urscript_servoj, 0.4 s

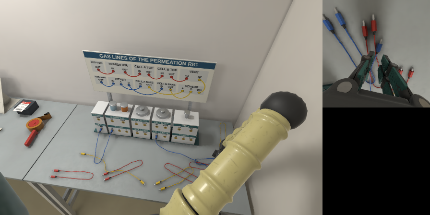R joints 150 55 -39 107 -39 -17 121, 413 -733 915, 6 4 -100, -56 83 0, 22. Torso joints 818. Camera -8 -194 1945, 69 -25 -68, -32 -95 3
servoj([2.6255, 0.9685, -0.6766, 1.8761, -0.6767, -0.2956, 2.1112])
rq_move(206)
set_torso([0.818])

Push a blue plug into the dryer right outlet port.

servoj([2.5631, 0.9951, -0.6388, 1.8492, -0.6739, -0.2749, 2.1135])
